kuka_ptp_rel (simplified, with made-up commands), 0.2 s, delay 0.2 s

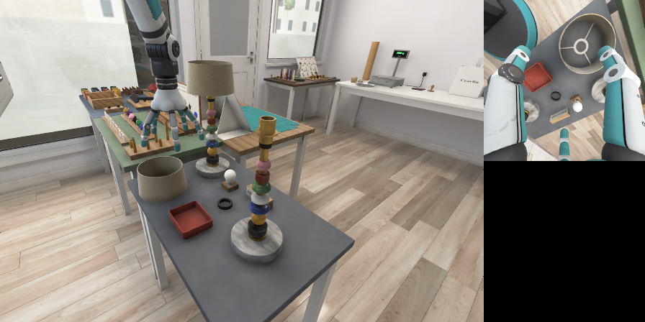R joints -43 50 96 0 34 39, 463 379 246, 0 -1 -100, 100 8 0, 158, tips 0 -91 146, 86 -28 147, 52 72 146, -53 73 146, -85 -27 146. Torso joints 850. Base. Camera 241 -292 528, 53 71 -48, 81 -58 4

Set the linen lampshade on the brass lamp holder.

PTP_REL {A1 -2.87, A2 5.50, A3 -5.75, A4 -0.34, A5 -0.04, A6 -2.95}
